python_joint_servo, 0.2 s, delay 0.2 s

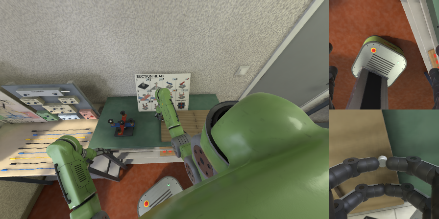R joints 15 1 35 76 123 144 65, 494 -309 30, 0 0 -100, 73 69 0, 6, tips 19 -13 131, 18 10 131, -18 6 130, -18 -6 129. L joints -1 -29 70 71 121 147 -119, 436 190 70, 0 0 -100, 48 -88 0, 126, tips 18 74 147, 18 -74 147, -18 -74 147, -18 74 147. Torso joints 755. Base. Head -35 52. Camera 95 -44 745, 51 -36 -79, -57 -82 0
right.servo_j([0.263, 0.011, 0.607, 1.320, 2.148, 2.510, 1.128])
right.gripper.move(0.006)
right.move_thumb(0.019, -0.013, 0.131)
right.move_index(0.018, 0.010, 0.131)
right.move_middle(-0.018, 0.006, 0.130)
right.move_ring(-0.018, -0.006, 0.129)
left.servo_j([-0.020, -0.498, 1.215, 1.239, 2.112, 2.558, -2.080])
left.gripper.move(0.126)
left.move_thumb(0.018, 0.074, 0.147)
left.move_index(0.018, -0.074, 0.147)
left.move_middle(-0.018, -0.074, 0.147)
left.move_ring(-0.018, 0.074, 0.147)
torso.move(0.755)
base.move(0.000, 0.000, 0.000)
head.move(-0.610, 0.901)

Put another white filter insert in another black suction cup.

right.servo_j([0.135, -0.034, 0.795, 1.269, 1.954, 2.742, 1.061])
right.gripper.move(0.000)
right.move_thumb(0.019, -0.008, 0.128)
right.move_index(0.018, 0.003, 0.128)
right.move_middle(-0.018, 0.002, 0.127)
right.move_ring(-0.018, -0.002, 0.127)
